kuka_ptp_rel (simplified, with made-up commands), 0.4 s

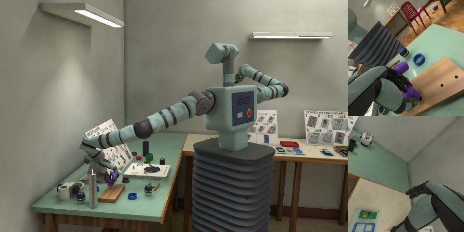R joints -49 82 80 119 128 -93 37, 303 -476 425, 0 0 -100, 100 6 0, 81, tips 13 -10 103, 18 89 104, 3 90 105. L joints 27 67 -29 46 143 -132 -107, 312 578 62, 0 1 -100, 65 76 0, 18, tips 13 -25 104, 21 -56 105, 5 -56 105. Torso joints 278. Base. Camera -829 1377 631, 66 -73 -17, -74 -67 2

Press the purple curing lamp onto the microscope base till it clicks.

R: PTP_REL {A1 0.01, A2 0.09, A3 -0.09, A4 -0.03, A5 -0.07, A6 0.08, A7 0.01}
L: PTP_REL {A1 -0.95, A2 3.58, A3 -0.16, A4 4.81, A5 4.59, A6 -1.67, A7 3.91}
L: GRIP(3.3)
L: SET_thumb({thumb_x 1.0, thumb_y -5.2, thumb_z -4.0})
L: SET_index({index_x -0.7, index_y 4.0, index_z -2.0})
L: SET_middle({middle_x 0.1, middle_y 3.0, middle_z -2.0})
